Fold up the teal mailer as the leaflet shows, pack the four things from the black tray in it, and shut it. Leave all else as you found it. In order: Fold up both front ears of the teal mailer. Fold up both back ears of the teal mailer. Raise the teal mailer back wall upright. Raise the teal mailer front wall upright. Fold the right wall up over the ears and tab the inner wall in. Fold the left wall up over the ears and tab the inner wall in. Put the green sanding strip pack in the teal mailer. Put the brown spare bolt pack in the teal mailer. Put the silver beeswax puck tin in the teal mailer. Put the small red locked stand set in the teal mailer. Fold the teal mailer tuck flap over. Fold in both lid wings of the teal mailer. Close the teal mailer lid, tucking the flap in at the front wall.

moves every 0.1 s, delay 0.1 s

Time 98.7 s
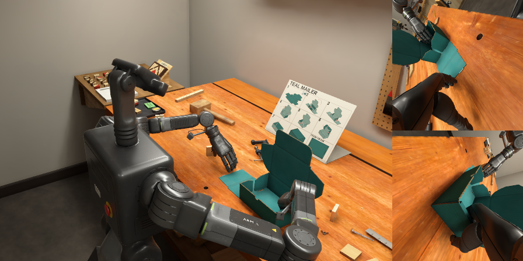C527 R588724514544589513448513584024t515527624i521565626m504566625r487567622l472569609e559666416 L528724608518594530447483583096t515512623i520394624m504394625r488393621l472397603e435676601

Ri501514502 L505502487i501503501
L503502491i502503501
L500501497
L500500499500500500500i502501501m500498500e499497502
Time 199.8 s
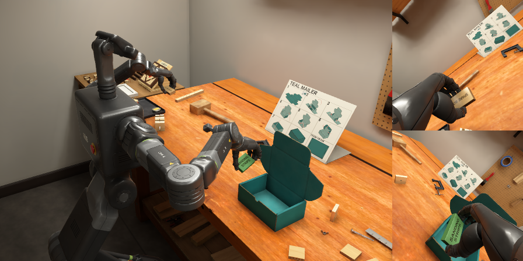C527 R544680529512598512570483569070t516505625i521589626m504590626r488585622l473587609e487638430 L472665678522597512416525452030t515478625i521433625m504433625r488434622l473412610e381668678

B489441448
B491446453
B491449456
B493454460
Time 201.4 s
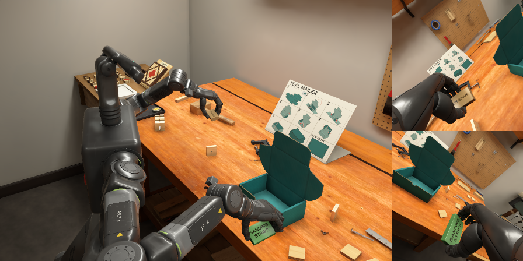C527 R543679449515598508587483546070t516504625i521589626m504590626r488585622l473587609e463638374 L516665613525597505406526478030t515478625i521433625m504433625r488434622l473411609e426668641

hold
hold
hold
R507503517498493499500 Li499506499r501503499
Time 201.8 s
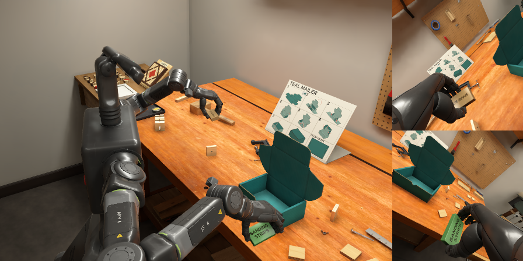C527 R543680448515598508587483546070t516504625i521589626m505590626r488585622l473587609e463638374 L516665612525597506406526478030t515478625i521433625m504433625r488434622l473411609e427668641

R513508533495486497500
R517511545494481496500
R518511546494481496500
R518510545494481496500
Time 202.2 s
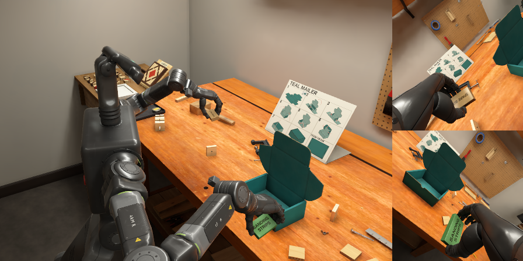C527 R548683463518598505575483564070t515504625i521589626m505590626r488585622l473587609e479646378 L516665612525597506406526478030t515478625i520433625m504433625r488434622l473411609e426668641

R517511545494482496500
R516511544494481495500
R516511545494481495500
R516510544494481495500e540514530
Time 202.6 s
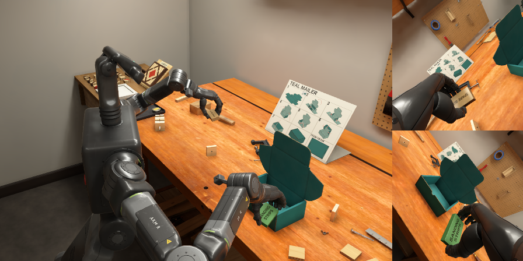C527 R554688480523597503555485582070t515504625i521589626m505590626r488585622l473587609e496655389 L516665612525597506406526478030t515478625i520433625m503433625r488434622l473411609e427668641

R516510544494482496500
R516510544494481496500
R516510543494482496500
R516510543494481496500
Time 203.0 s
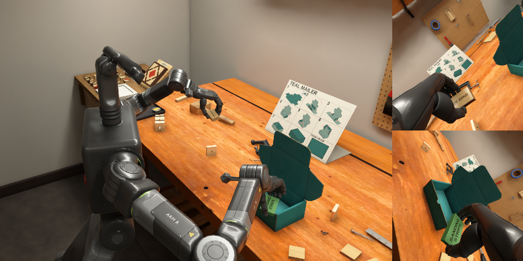C527 R560692497528596501532490594070t515504625i521589626m505590626r488585622l473587609e510659403 L516665612525597506406526478030t515478625i520433625m503433625r488434622l473411609e427668641

R515510543494482496500
R515511544494481495500
R516511543495482495500
R518513539496484496500
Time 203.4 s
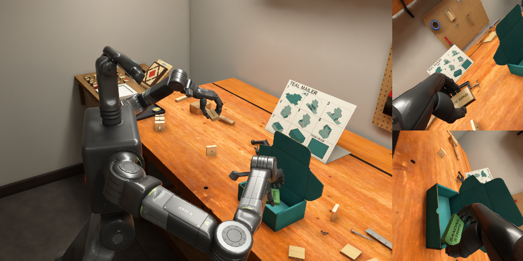C527 R566696514533594501508497600070t516504625i521589626m505590626r488585622l473587609e520662419 L516665613525597506406525478030t515478625i520433625m503433625r488434622l473411609e427668641

R519515534496487497500
R518516524498492498500
R515513514499496499500t501512500i499492500m499497500
R508508505
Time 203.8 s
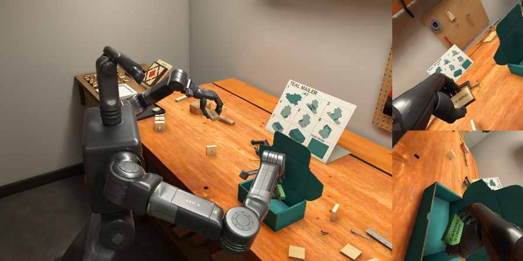C527 R572702525535594501496500600070t516504625i521589626m505590626r488585622l473587609e524663430 L516665613525597506406525478030t515478625i520433625m503433625r488434622l473411609e427668641

hold
hold
hold
hold
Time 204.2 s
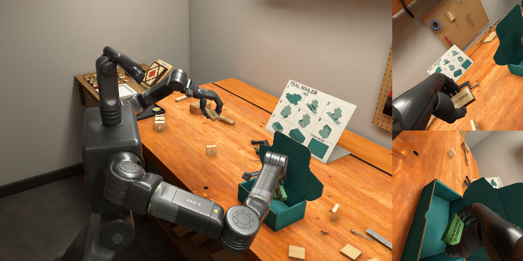C527 R573703526535594501495500600070t516504625i520589625m504590626r488585622l473587609e525664433 L516665613525597506406526478030t515478625i520433625m503433625r488434622l473411609e427668641

R499510498501500499500
R499520497e496507496
R499529496
R500530497
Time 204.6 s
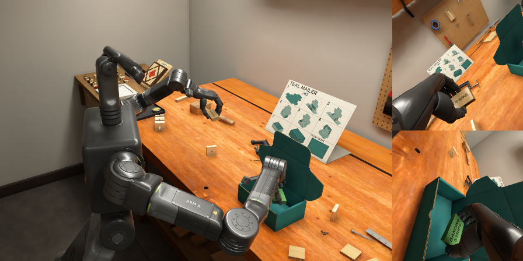C527 R573708526536593502495500600070t516504625i520589625m504590626r488585622l473587609e524666432 L516665613525597505406525478030t515478625i520433625m503433625r488434622l473411609e426668641

R499532499
R499530499
R499525499
R499520499
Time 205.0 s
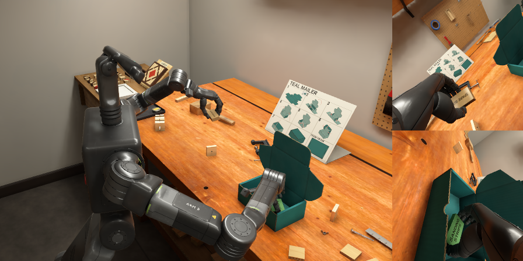C527 R573721525536593502495500600070t516504625i520589625m504590626r488585622l473587609e522671433 L516665613525597505406525478030t515478625i520433625m503433625r488434622l473411609e426668641

R499512499
R499507499
R499502499
hold
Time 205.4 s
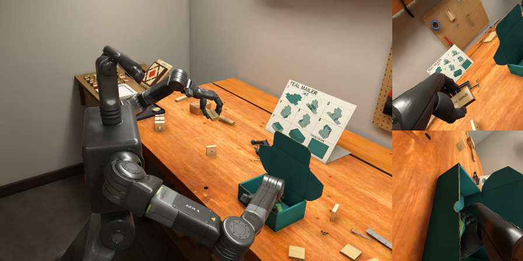C527 R573725526536593502495499600070t516504625i520589625m504590626r488585622l473587609e521674433 L516665613525597505406526478030t515478625i520433625m503433625r488434622l473411609e426668641

hold
Rt500506500i500496500m500498500 L510506481500501501500
Rt500499500i501500500m501500500 L520512462500502503500
Ri500501500m500501500r500501500l500501500 L527516448500503504500
R501498498t500499500i500502500m500502500r500502500l500502500 L528515447500503504500
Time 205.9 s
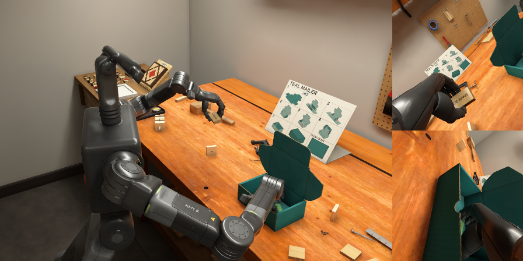C527 R573725526536593502495499600072t516503624i520590625m504590626r488585622l473587609e521674433 L521668604523597505405523480030t515478625i520433625m503433625r488434622l473411609e440672638

R500486498t500499500i500503500m500503500r500503500 L527516448500503504500
R498471498t500498500i500503500m500503500r500504500 L526516449500503504500
R496454498500501499500t500493500i500507500m500507500r500512500l500510496 L525516450499503504500
R494449494500502500500i501506500r500512500e505476489 L525516450499503503500
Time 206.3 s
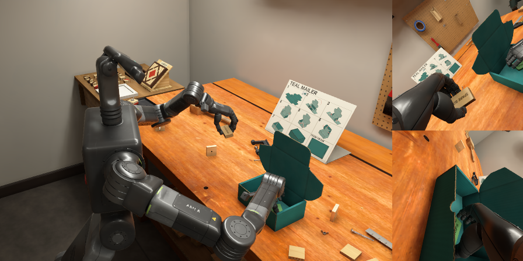C527 R573721525536593502495499600076t516502624i520593625m504593626r487588622l472589609e522672433 L531674588518598504403518483030t515478625i520433625m503433625r488434622l473411609e457677630

R491451484502506501500e500477479 L526516449500502503500
R487462474504510503500t499498500 L526516450500502503500
R483472462505515504500 L526517449500503504500
R481480456506518504500 L525516450499503504500
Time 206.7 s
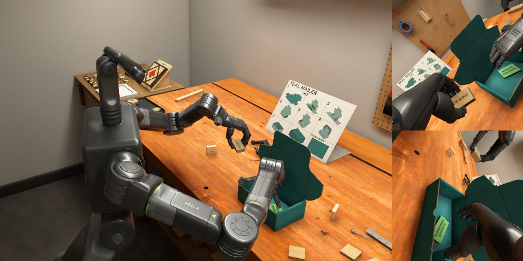C527 R570704520535594502502497600089t516495624i521599625m504598626r487599622l472599605e522664425 L542681569513599503402513486030t515478625i520433625m503433625r488434622l473411609e473680617

R480483453506520504500 L525517450499503504500
R480484453507520504500 L526516450499503503500
R480483453507520505500 L526517450500503503500
R480485454507519505500 L526516451500503503500e523491463
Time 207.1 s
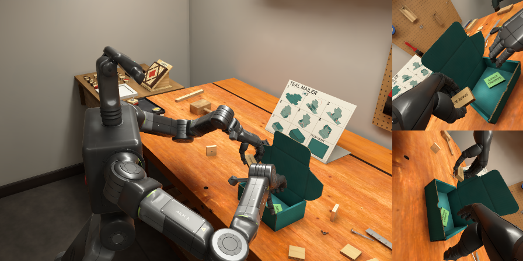C527 R564697502531595501527490596089t515494624i521599625m504599626r487599622l472599605e513662408 L553688550507600501401507490030t515478625i520433625m503433625r488434622l473411609e484682602

R480484454506519505500 L526516452499502503500e522485466
R480484454506520505500 L526517454499502503500e519486465
R480483454506520505500 L526519462499502503500
R479483454506520505500 L526520471499502502500
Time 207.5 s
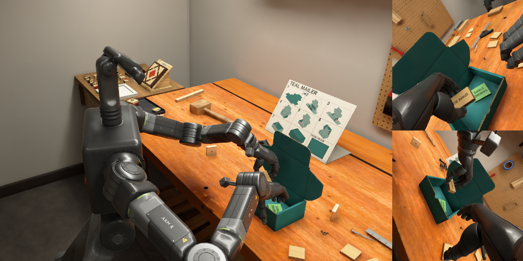C527 R557691484525597503551484584089t515494624i521599625m504599626r487599622l472599605e500657392 L564695531502600501400502493030t515478625i520433625m503433625r488434622l473411609e493678588

R479484454506520505500 L523518487
R479484454506520504500 L517515498
R480484455506519504500 L509508505
R481484458506518504500
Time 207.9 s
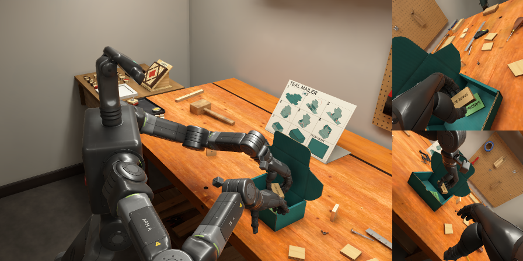C527 R550685465520598505573482566089t515494624i521599625m504599626r487599622l472599605e483648380 L573702524500600500400500495030t515478625i520433625m503433625r488434622l473411609e496677579

R484487465505515504500 L500499502500500500500
R489491475504511503500
R494495487502506502500
hold
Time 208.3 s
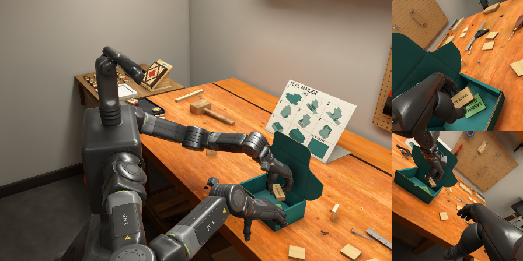C527 R544681451516598509586482548089t515494624i521599625m504599626r487599622l472599605e466639375 L574703525500600500400500495030t515478625i520433625m503433625r488434622l473411609e496677578

hold
hold
hold
hold
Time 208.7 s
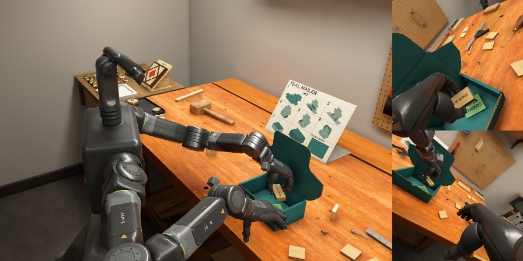C527 R544680450515598509587482546089t515494624i521599625m504599626r487599622l472599605e465638374 L574703525500600500400500495030t515478625i520433625m503433625r488434622l473411609e496677579

R499499502 L498497501
R499499503
hold
hold
hold
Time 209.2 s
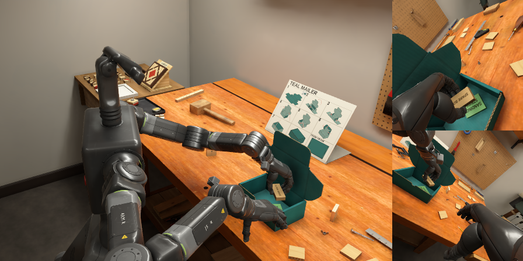C527 R544680450515598509587482546089t515494624i521599625m504599626r487599622l472599605e465639374 L574703525500600500400500495030t515478625i520433625m503433625r488434622l473411609e496677579

L498509501
L498520501
L498526501
L499525501
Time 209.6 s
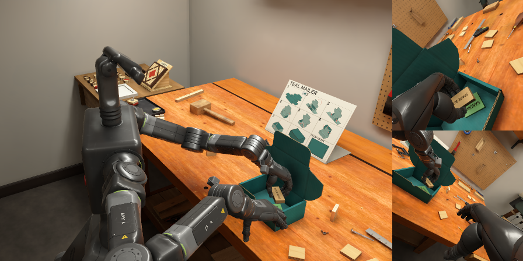C527 R544680450516598509587482546089t515494624i521599625m504599626r487599622l472599605e465639374 L574709525500600500400500495030t515478625i520433625m503433625r488434622l473411609e495680579

L499523501t498487497i501507498m501503499r499503499
L499523501
L499519501
L499517501
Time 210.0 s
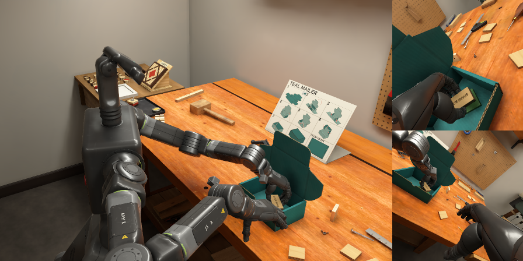C527 R544680450515598509587482546089t515494624i521599625m504599626r487599622l472599605e465639374 L574717525500600500400500495031t515479625i522434625m504433625r487434622l473411609e493683578

L499511500
L499507501t500486497i499505499
L499503501
hold
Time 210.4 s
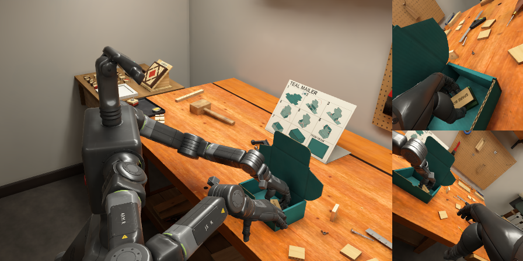C527 R544680450515598509587482546089t515494624i521599625m504599626r487599622l472599605e465639374 L574722525500600500400500495031t515478625i521433625m504433625r487434622l473411609e492685578

hold
hold
Lt500490498i500505499m500502499r500502499l500499500
Lt500497500i500502500m500501500r500501500
Lt500501500i500499500m500499500r500499500
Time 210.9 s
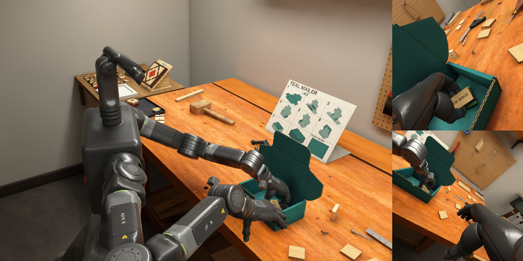C527 R544680450515598509587482546089t515494624i521599625m504599626r487599622l472599605e465639374 L574722525500600500400500495031t515479625i521433626m504433625r487433621l472411609e492685578

Lt500501500i500499500m500499500r500499500l500499500
Lt500501500i500498500m500498500r500498500l500498499
Lt500502500i500497500m500497500r500497500l500498499
Lt500505500i500493500m500493500r500494500l500496499
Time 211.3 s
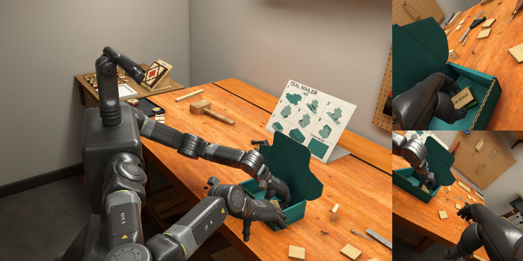C527 R544680450516598509587482546089t515494624i521599625m504599626r487599622l472599605e465639374 L574722525500600500400500495036t515481625i521430626m504430626r487431622l473411609e492685578

Lt500507500i500491500m500491500r500490500l501496498
Lt500503500r500493500
Lr500494500l500496498
Ll500499500
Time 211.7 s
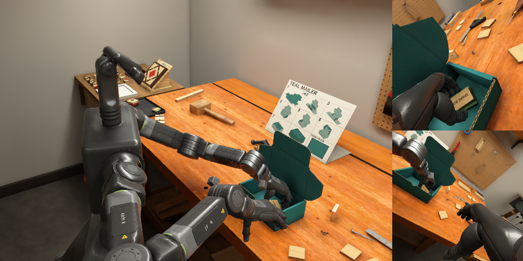C527 R544680450516598509587482546089t515494624i521599625m504599626r487599622l472599605e465639374 L574722525500600500400500495049t515486625i521422626m504422626r487422622l473407607e492685578

Ll499500501
Ll500504502
Ll500503501
L499497500l500503501
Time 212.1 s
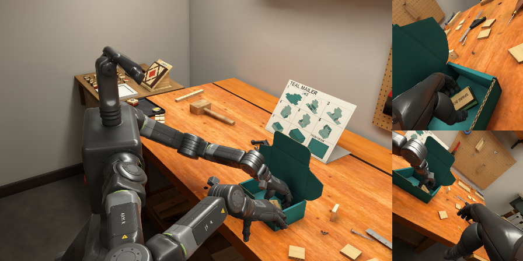C527 R544680450516598509587482546089t515494624i521599625m504599626r487599622l472599605e465639374 L574722525500600500400500495049t515485625i521422626m504422626r487421622l472408608e492685578

L499485500l500502501e505492502
L498470500l500501500e507486503
L495456503l500502500e508483506
L491451508500500499500l500504500e506484510
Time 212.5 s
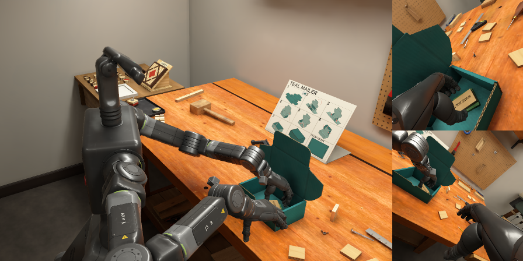C527 R544680450516598509587482546089t515494624i521599625m504599626r487599622l472599605e465639374 L573715525500600500400500495049t515485625i521422626m504422626r487420622l473412609e493683579

L484457521500499498500l499502500e501490522
L477465534500498497500l500504500
L472472545500497497500
L470476550500497497500
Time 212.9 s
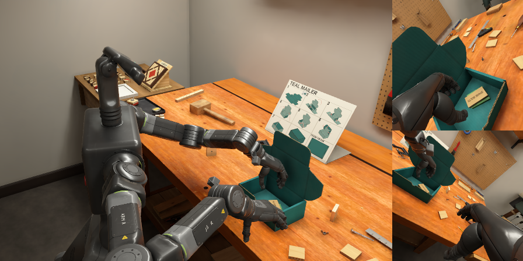C527 R544680450515598509587482546089t515494624i521599625m504599626r487599622l472599605e465639374 L567700533503600500400503493049t515485625i521422626m504422626r487420622l472417610e493679587

L469478552500497497500
L469479552501497496500
L469478551501497496500e474496544
L469478552501497497500
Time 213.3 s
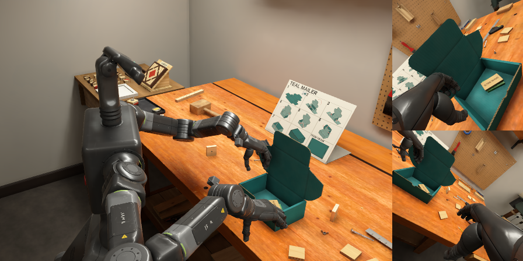C527 R544680450515598509587482546089t515494624i521599625m504599626r487599622l472599605e465639374 L553690554510600501401510489049t515485625i521422626m504422626r487420622l473418610e482680607

L470478552500497497500
L470479552500497497500
L470479551500497496500
L469478551501497496500
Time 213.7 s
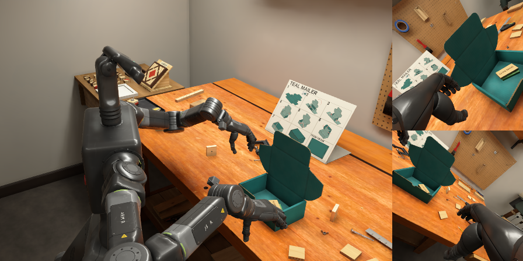C527 R544680450516598509587482546089t515494624i521599625m504599626r487599622l472599605e465639374 L541682573514599502402515485049t515485625i521422626m504422626r487420622l473418610e468677623

L469478551501497496500
L470478551501498497500e451481538
L470478552500497497500
L470478552500497496500
